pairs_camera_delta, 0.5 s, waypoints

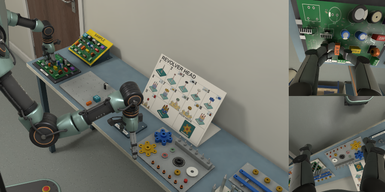R -58 175 1354, -6 77 64, -30 -62 72, 126, tips 0 -75 146, 12 74 147, -12 74 147. L -560 -200 2098, -7 76 65, 70 50 -51, 8, tips 0 14 146, 12 -12 147, -12 -12 146. Base. Camera 1245, 6 -77 -64

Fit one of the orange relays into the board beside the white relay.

R: position x=+0 y=+0 z=+0 rotation rx=+0.0 ry=+0.0 rz=+0.0 | L: position x=+0 y=+2 z=+2 grip=-8 thumb thumb_x=+0 thumb_y=-10 thumb_z=-4 index index_x=+0 index_y=+7 index_z=-3 middle middle_x=+0 middle_y=+7 middle_z=-3 | base forward=+0 left=+0 turn_left=+0.0
